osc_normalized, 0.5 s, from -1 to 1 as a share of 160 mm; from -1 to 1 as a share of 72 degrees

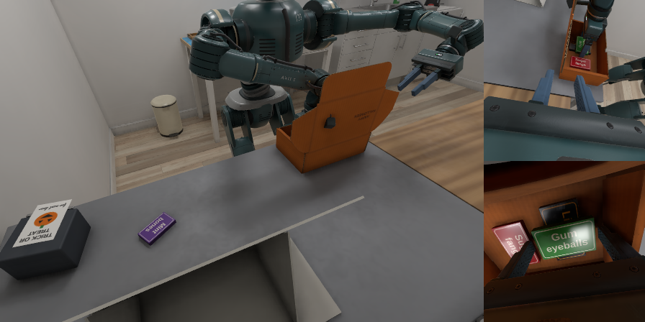R 411 -61 33, -1 -1 -100, -1 -100 1, 103. L 490 203 197, -1 -82 -57, -100 2 -1, 34. Base. Camera 903 -503 489, -72 30 -63, 42 91 -5

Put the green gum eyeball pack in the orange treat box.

[-0.014, -0.034, 0.340, -0.001, 0.002, -0.009, -0.80, 0.000, 0.000, 0.000, 0.000, 0.000, 0.000, 0.38, 0.000, 0.000, 0.000]
